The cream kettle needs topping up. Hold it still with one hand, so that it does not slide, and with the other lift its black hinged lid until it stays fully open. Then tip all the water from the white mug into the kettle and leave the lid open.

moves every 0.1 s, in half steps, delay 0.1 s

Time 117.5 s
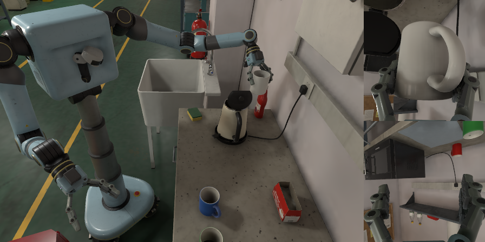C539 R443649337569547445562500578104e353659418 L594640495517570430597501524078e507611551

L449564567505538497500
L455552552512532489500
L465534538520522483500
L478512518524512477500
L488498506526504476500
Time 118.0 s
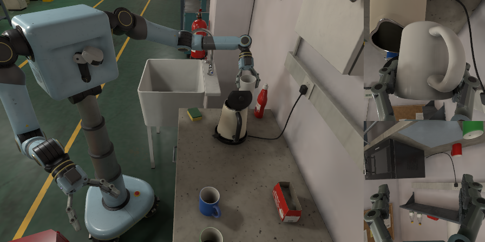C539 R443649337569547445562500578104e353659418 L584653509505575435600492498078e504611559

L495492498525502474500
L496492497525500474500
L496494497524500472500
L496496500527500473500
L496502500525502474500
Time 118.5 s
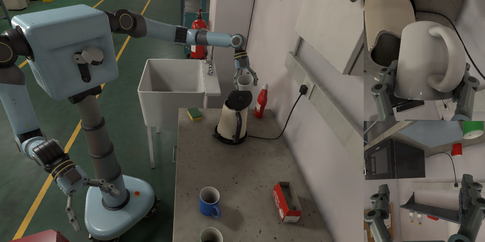C539 R443649337569547445562500578104e353659418 L583653508523585452595470493078e499608571

L496508497523502475500
L496514497523502475500
L497514499523500475500
L498512501521500476500
L498512501521500476500
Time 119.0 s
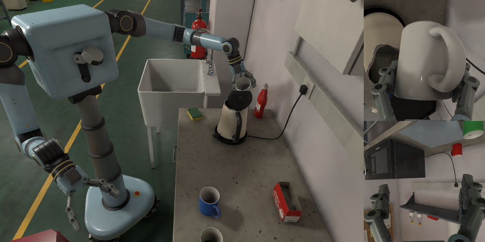C539 R443649337569547445562500578104e353659418 L583656508542586470586452484078e497607575

L498510501523500475500
L498508501523500475500
L497504499524500477500
L497504499522500477500
L496500497523500475500
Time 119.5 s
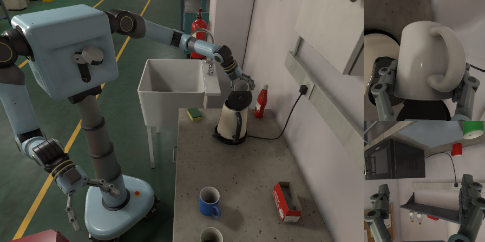C539 R443649337569547445562500578104e353659418 L583659508559579486575439474078e494614574

L496498497523500475500
L494494496523500475500
L494492496523500475500
L494488496523500475500
L494484496524500477500
